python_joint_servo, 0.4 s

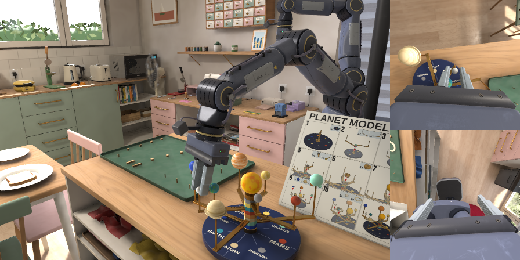R joints -19 6 15 91 -18 94 34, 354 -131 1247, 0 0 -100, 0 -100 0, 110. L joints 56 43 -17 47 5 61 -6, 330 784 987, 10 19 -98, 88 -47 0, 24. Torso joints 577. Base. Camera 37 1325 1317, 47 -84 -29, -88 -48 -3
right.servo_j([-0.328, 0.106, 0.255, 1.588, -0.317, 1.647, 0.591])
right.gripper.move(0.110)
left.servo_j([0.975, 0.745, -0.294, 0.814, 0.088, 1.058, -0.099])
left.gripper.move(0.024)
torso.move(0.577)
base.move(0.000, 0.000, 0.000)

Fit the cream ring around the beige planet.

right.servo_j([-0.327, 0.105, 0.254, 1.589, -0.317, 1.646, 0.590])
left.servo_j([0.923, 0.660, -0.314, 0.858, 0.062, 1.097, -0.063])
